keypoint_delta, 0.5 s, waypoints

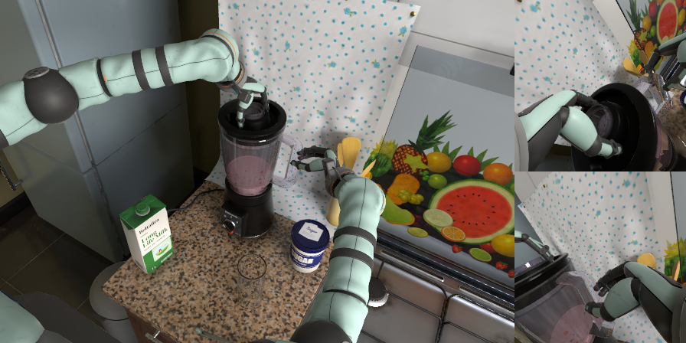R 122 566 638, -81 37 46, 50 0 87, 21, tips 13 23 104, 17 56 105, 3 56 105. L 13 500 699, 0 100 0, -66 0 -75, 66, tips 13 -5 105, 18 -83 106, 3 -83 105. Camera 870, 3 69 72, 100 -5 0

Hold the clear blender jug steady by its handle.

R500500499506500512492500487t501518494i500488496m500493498 L499461500511501511491501489t501477498i499510502m500512500
